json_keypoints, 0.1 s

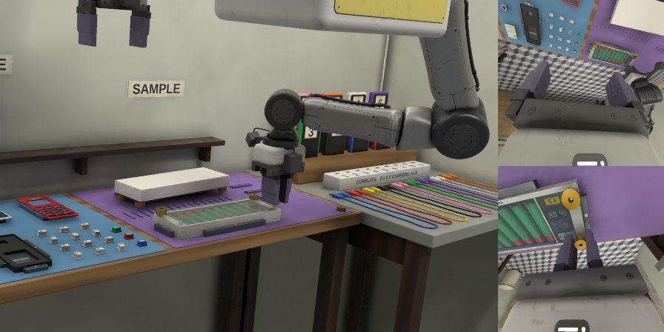R 279 -249 49, 0 0 -100, -8 -100 0, 18. L 420 51 333, 0 0 -100, 0 -100 0, 94. Base. Camera -563 778 405, 65 -73 -22, -73 -68 9
{"right": {"points": [279.2, -249.3, 168.7, 280.9, -230.2, 48.7, 277.7, -268.0, 48.7]}, "left": {"points": [420.2, 51.3, 452.8, 420.3, -5.7, 332.8, 420.2, 108.3, 332.8]}, "base": [0.0, 0.0, 0.000]}

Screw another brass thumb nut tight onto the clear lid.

{"right": {"points": [279.1, -249.3, 165.1, 280.1, -239.1, 45.1, 278.4, -259.0, 45.1]}, "base": [0.1, 0.1, 0.000]}
